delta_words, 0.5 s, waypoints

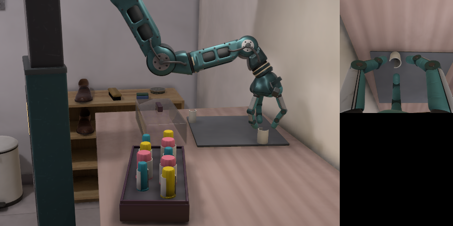R 298 423 1306, -1 100 -1, -91 -1 41, 50, tips 0 -33 153, 29 17 153, -28 16 152. Base. Camera 1279, 0 29 96, 100 -1 0

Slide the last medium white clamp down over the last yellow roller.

R right 3 down 8 away 3 tipright 1 close 1t500502500i498499500m501500500 B500500500
